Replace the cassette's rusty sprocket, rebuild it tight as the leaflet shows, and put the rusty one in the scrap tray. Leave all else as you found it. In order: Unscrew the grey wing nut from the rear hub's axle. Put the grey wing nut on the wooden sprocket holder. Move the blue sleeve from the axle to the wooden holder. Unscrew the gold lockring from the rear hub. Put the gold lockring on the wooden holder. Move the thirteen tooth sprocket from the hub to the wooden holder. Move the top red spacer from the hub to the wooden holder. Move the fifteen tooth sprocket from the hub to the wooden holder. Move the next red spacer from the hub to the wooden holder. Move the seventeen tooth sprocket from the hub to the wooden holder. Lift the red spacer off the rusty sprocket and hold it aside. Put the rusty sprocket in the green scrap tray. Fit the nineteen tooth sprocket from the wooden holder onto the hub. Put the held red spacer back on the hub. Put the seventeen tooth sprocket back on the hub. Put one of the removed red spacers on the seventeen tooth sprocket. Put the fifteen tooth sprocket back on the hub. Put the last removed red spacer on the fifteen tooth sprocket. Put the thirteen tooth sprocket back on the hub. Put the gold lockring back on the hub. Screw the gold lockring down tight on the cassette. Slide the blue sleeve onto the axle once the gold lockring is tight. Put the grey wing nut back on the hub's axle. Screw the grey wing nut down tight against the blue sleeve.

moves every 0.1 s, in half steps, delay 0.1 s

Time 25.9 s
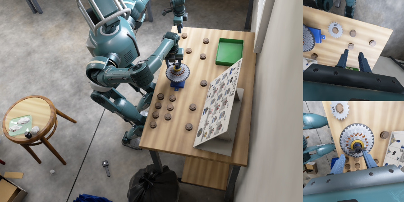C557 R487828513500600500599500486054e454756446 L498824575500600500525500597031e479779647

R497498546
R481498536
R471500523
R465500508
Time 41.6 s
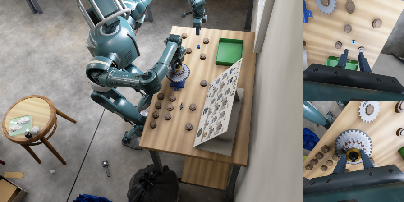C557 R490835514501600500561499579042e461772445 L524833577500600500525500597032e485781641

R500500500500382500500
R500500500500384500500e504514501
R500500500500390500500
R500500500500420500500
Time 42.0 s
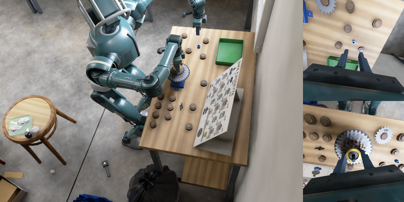C557 R490835514500600500478500598042e462776445 L524833577500600500525500597032e485781641

R500500500500456500515
R502500501500482500510
hold
R499500502
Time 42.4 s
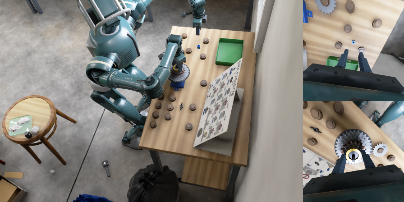C557 R491835514500600500441500581051e462778444 L524833577500600500525500597032e485781641

hold
hold
hold
R500500500500548500500
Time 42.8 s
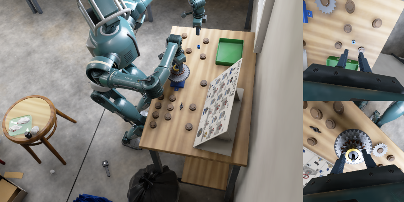C557 R490835514500600500441500581052e462778445 L524833577500600500525500597032e485781641

R500500500500596500500e496482502
R500500500500612500500
R500500500499614502500
R500500500499614502500
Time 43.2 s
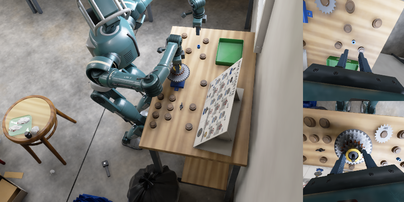C557 R490835514500600500505500600052e462775445 L524833577500600500525500597032e485782641

R500500500500616500500e495476506
R500500500498616499500
R500500500500614500500
R501500498500614500500
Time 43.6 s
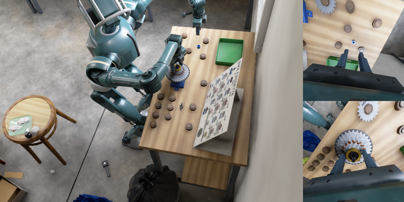C557 R490835515500600500580500561052e461771446 L524833577500600500525500597032e485781641

R500500497500616500500e492474507
R500500500498614499500
R499500502500614500500
R500500500500616500500
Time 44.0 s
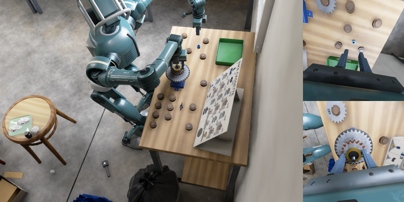C557 R490835515500600500598500479052e460766448 L524833577500600500525500597032e485781641

R500500500500616500500e490470513
R500500500500614500500
R500498500500614500500
R500498500500616500500
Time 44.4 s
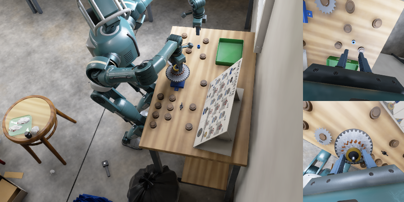C557 R490835514500600501537500407052e457759450 L524833577500600500525500597032e485782641

R500500500497616500500e488464521
R500500500497614500500
R500500500500614500500 L500500500
R500500500500614500500
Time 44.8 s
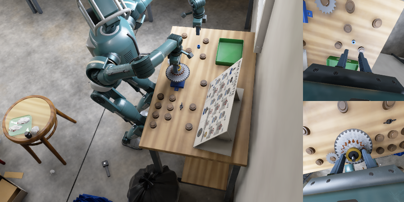C557 R490835514500600500452500412052e455751455 L524833577500600500525500597032e485781641

R500500500500614500500
R500500500498616499500e481462533
R500500500498616499500
R500498500500614500500
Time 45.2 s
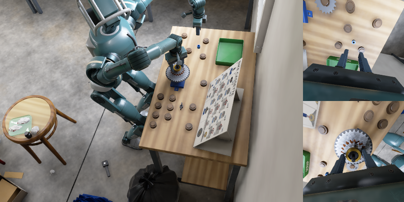C557 R490835514500600500405500470052e452746460 L524833576500600500525500597032e485781641

R501500498500606500481
R501500498500566500500
hold
hold
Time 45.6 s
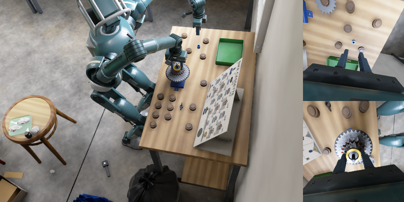C557 R490835514500600500405500531043e449740467 L524833577500600500525500597032e485781641

R500500500500500500500
hold
hold
R500500500500452500500
R500500500500404500500
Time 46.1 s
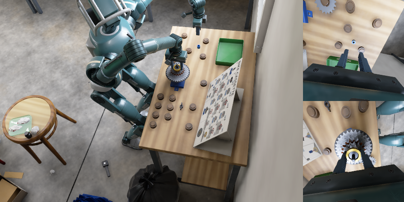C557 R490835514500600500404500526042e449740467 L524833577500600500525500597032e485781641

R500500500500388500500
R500500500502388501500
R500500500502388501500
R500500500500388500500
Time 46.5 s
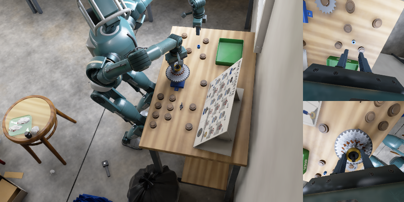C557 R490835514500600500416500446042e452747459 L524833577500600500525500597032e485781641

R500500500500386500500e513530477
R500500500502386501500
R500500500500388500500
R500500500500388500500
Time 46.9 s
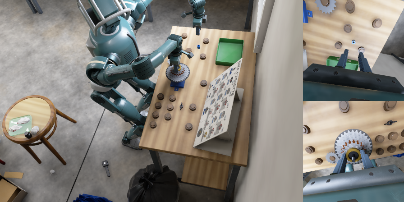C557 R491835514500600500486500401042e455754453 L524833577500600500525500597032e485782641

R500500500502386501500e510528485
R500500500500386500500
R500500500500386500500
R500500500502388501500
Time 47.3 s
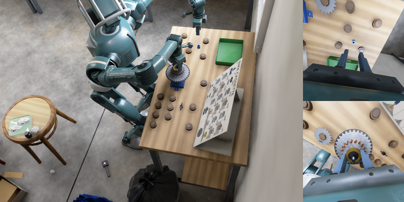C557 R491835514501600500565500424042e458760450 L524833577500600500525500597032e485782641

R500500500502388501500
R500500500502388501500e506520492
R500498500500386500500
R500498500500388500500
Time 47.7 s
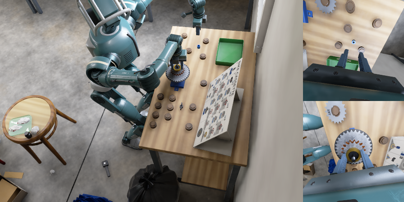C557 R490835514501600500600499499042e460766447 L524833576500600500525500597032e485781641

R500498500502388501500
R500498500500386500500
R500498500500386500500e505518497
R500498500499386502500
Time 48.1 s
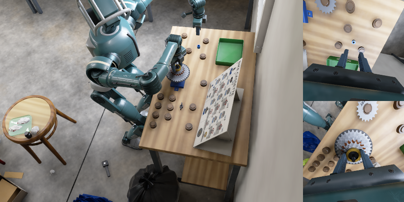C557 R490835514501600500566499575042e461772446 L524833576500600500525500597032e485781641

R500498500500388500500
R500498500500388500500e504518498
R500498500500386500500
R500498500500392500500
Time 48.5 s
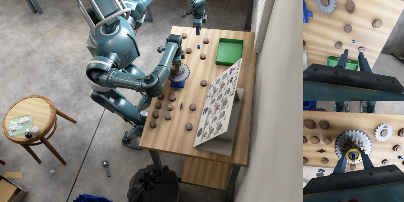C557 R490835514501600500487500599042e462776445 L524833577500600500525500597032e485781641

R500498500500424500500e502506501
R500498500500458500515
R500498500500482500510
hold
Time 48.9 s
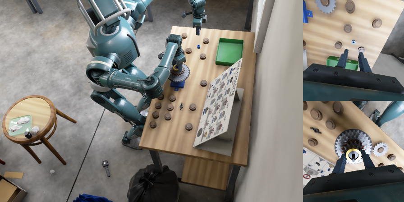C557 R491834514501600500442500581050e462778444 L524833577500600500525500597032e485782641

hold
R499502502
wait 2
R500500500
hold
R500500500500506500500
R500500500500548500500
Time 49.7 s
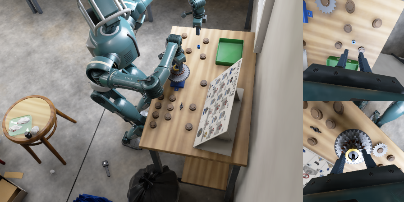C557 R490835514500600500442500581052e462778445 L524833576500600500525500597032e485782641

R500500500500592500500
R500500500500610500500e496480502
R500500500500614500500
R500500500500614500500
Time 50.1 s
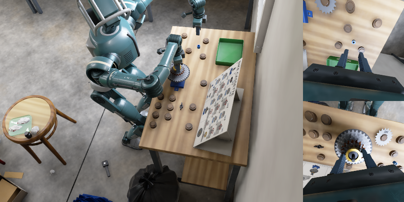C557 R490835514500600500494500600052e462776445 L524833576500600500525500597032e485781641

R500500500499614502500
R500500500500616500500e495476506
R500500500500616500500
R500498500500614500500
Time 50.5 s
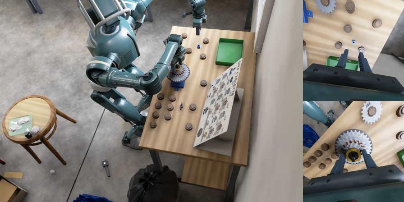C557 R490835514500600500573500569052e461771446 L524833576500600500525500597032e485781641

R500500500500614500500e492476507
R500500500500616500500
R500500500500614500500
R501500498500614500500
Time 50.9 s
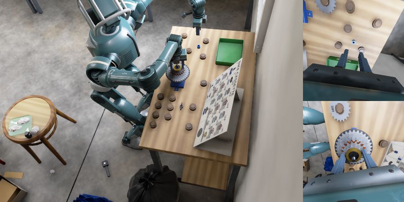C557 R490835514500600500598500478052e459765448 L524833577500600500525500597032e485782641

R500500500500614500500e490468513
R500498500498616499500
R500498500497616500500
R500500500500614500500
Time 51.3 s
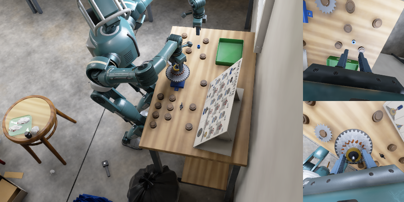C557 R490834514500600500556500417052e458760450 L524833576500600500525500597032e485782641

R500500500500614500500
R500500500500614500500e487466520
R500500500500616500500
R500500500500614500500
